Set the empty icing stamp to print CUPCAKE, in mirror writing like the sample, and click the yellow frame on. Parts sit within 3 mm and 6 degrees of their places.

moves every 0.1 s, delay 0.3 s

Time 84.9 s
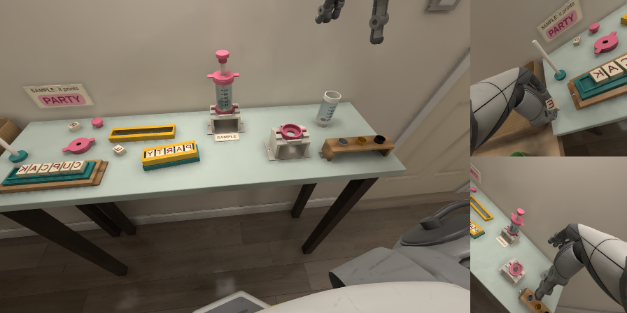C548 R548528352500600500465500594104t509490633i525612635m507613635r489613631e629500284 L338600321500600500528500404013t515470634i517430635m507452568r489454561e349526210

L537486514500509500500t503476492
L533488513500508500500t503476492
L526492509500506500500t503476492
L522500506500505500500t503476492
L520504505500505499500t503476492i503523492
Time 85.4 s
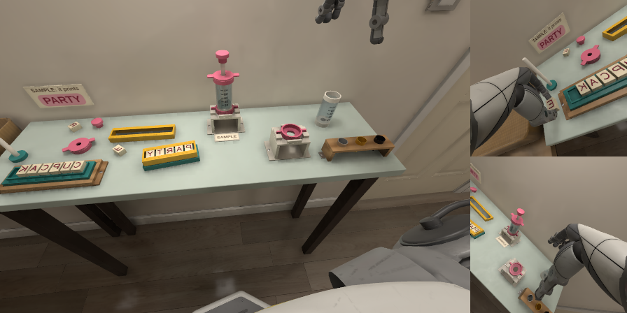C548 R548528352500600500465500594104t509490633i525612635m507613635r489613631e629500284 L349596325500600500520500402013t515470634i517430635m507452568r489454560e349526213

L512504503t503476492
Lt503476492
Lt503476492
Lt503477492
Lt503477492
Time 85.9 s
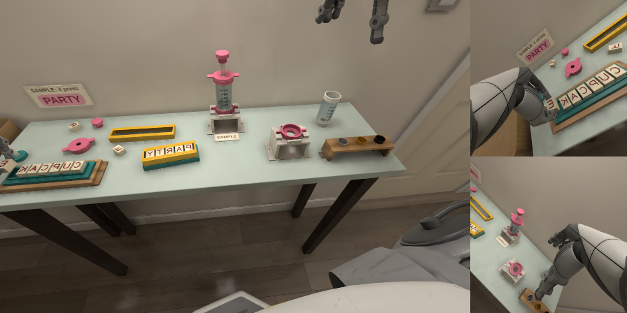C548 R548528352500600500465500594104t509490633i525612635m507613635r489613631e629500284 L360595329500600500511500401013t515470634i517430635m507452568r489454560e348526217

Lt503477493i503524492
Lt503477493
Lt503477492
Lt503476492
Lt503476492
Lt503476492
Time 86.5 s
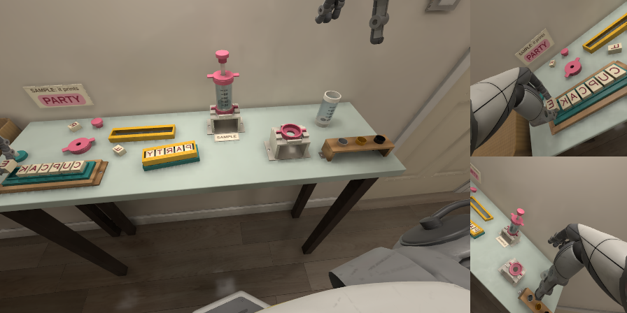C548 R548528352500600500465500594104t509490633i525612635m507613635r489613631e629500284 L360595329501600500511500401013t515470634i517430635m507452568r489454560e348526218

Lt503476492
L500502499t503476492
L500509500500499500500t503476492
L500513500t503476492
L500510500t503476492
L500507499t503476492
L500505499t503476492e500500504
L500504499t503476492
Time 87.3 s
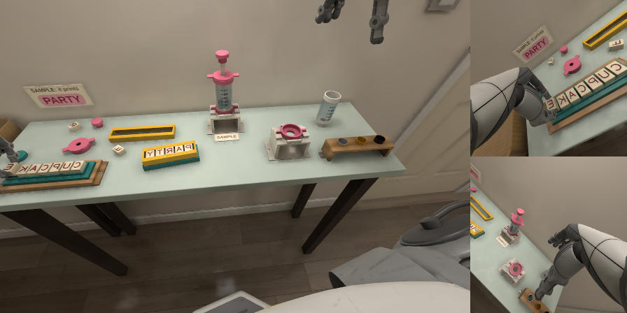C548 R548528352500600500465500594104t509490633i525612635m507613635r489613631e629500284 L360599329501600500512500401013t515470634i517430635m507452568r489454560e348528218

Lt503476492
Lt503476492
Lt503476492
Lt503476492
Lt501488497i501512497
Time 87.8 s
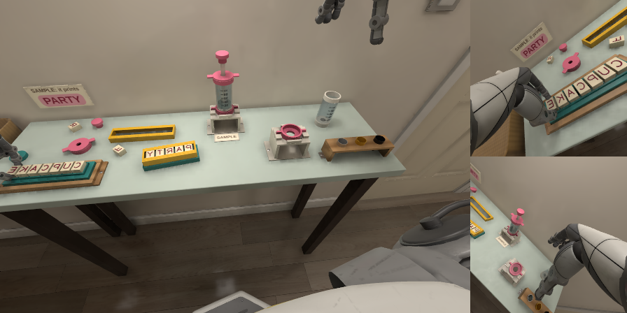C548 R548529352500600500465500594104t509490633i525612635m507613635r489613631e629500285 L360602329501600500512500401013t515470634i517430635m507452568r489454560e348528219

Lt500501500i500501500
Li500499500
hold
Lt500499500i500499500
Lt500501500i500499500
Lt499504500i500495500m500500501r500500501
Lt499505500i500493500m500501506r500502505
Lr500501506
Lt500501500i500498500m500500507r500501506
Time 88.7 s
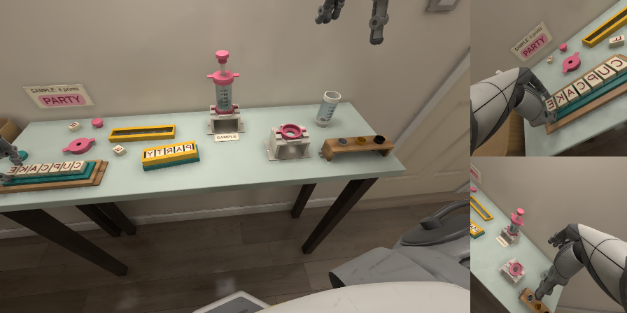C548 R548529352500600500465500594104t509490633i525612635m507613635r489613631e629500285 L360602329501600500512500401016t515472634i517428635m507452568r489454560e348528219

L501499499i500501500m500500506r500501506
Lm500500506
Lr500501503
hold
hold
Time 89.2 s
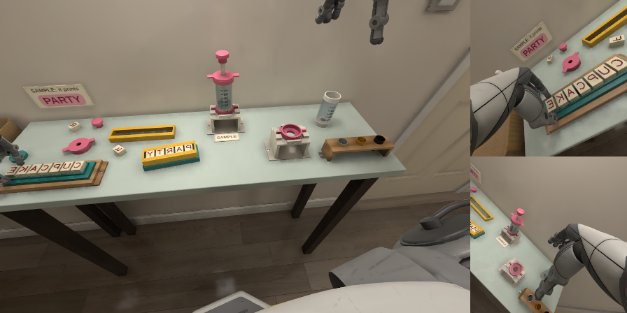C548 R548529352500600500465500594104t509490633i525612635m507613635r489613631e629500284 L360602329501600500512500401023t514477634i517422635m507453576r489456568e348528219

L501488499t499504500i499496500
L504477501t499507500i500492500
L519474511t498510500i499490500
L534478521500501499500t499509500i500491500
L543485528499501499500i500495500
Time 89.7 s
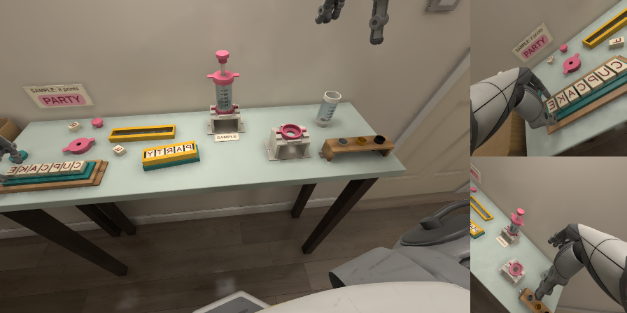C548 R548529352500600500465500594104t509490633i525612635m507613635r489613631e630500284 L360599329501600500512500401026t514478634i516420635m507453580r489457571e348528219

L545491530499500499500e505498543
L546495530499500499500
L546497529
L546501528499501500500
L546504528499502500500
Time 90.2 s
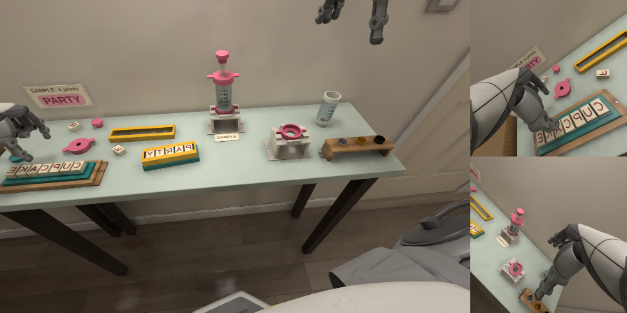C548 R548529352500600500465500594104t509490633i525612635m507613635r489613631e629500284 L379591342502600499511498401041t512488634i516410635m507453580r489457571e349526232

L545506529500502500500e516506546
L545507528501502501500e520506547
L545507528
L544507526502501501500
L536505521502500500500
